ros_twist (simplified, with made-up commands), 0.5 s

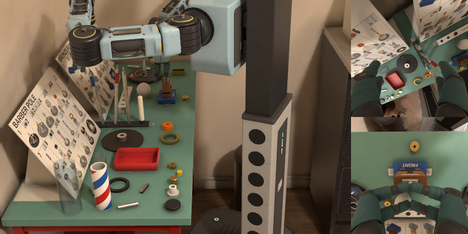R 388 -172 90, 0 0 -100, -42 91 0, 0, tips 19 -6 110, 19 8 109, -19 7 108, -19 -6 108. L 472 161 282, 0 0 -100, -10 -100 0, 112, tips 19 66 131, 19 -66 131, -19 -66 131, -19 66 131. Base. Camera -556 1457 906, 43 -77 -47, -89 -46 -5

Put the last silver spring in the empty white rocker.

right_twist: {linear: {x: 0.000, y: 0.000, z: 0.000}, angular: {x: 0.00, y: 0.00, z: 0.00}}
right_gripper: {position: 0.017}
right_thumb: {thumb_x: 0.000, thumb_y: -0.022, thumb_z: 0.001}
right_index: {index_x: 0.000, index_y: 0.025, index_z: 0.005}
right_middle: {middle_x: 0.000, middle_y: 0.021, middle_z: 0.003}
right_ring: {ring_x: 0.000, ring_y: -0.023, ring_z: 0.003}
left_twist: {linear: {x: 0.000, y: 0.000, z: 0.000}, angular: {x: 0.00, y: 0.00, z: 0.00}}
left_gripper: {position: 0.112}
left_thumb: {thumb_x: 0.000, thumb_y: 0.000, thumb_z: 0.000}
left_index: {index_x: 0.000, index_y: 0.000, index_z: 0.000}
left_middle: {middle_x: 0.000, middle_y: 0.000, middle_z: 0.000}
left_ring: {ring_x: 0.000, ring_y: 0.000, ring_z: 0.000}
cmd_vel: {linear: {x: 0.000, y: 0.000}, angular: {z: 0.000}}
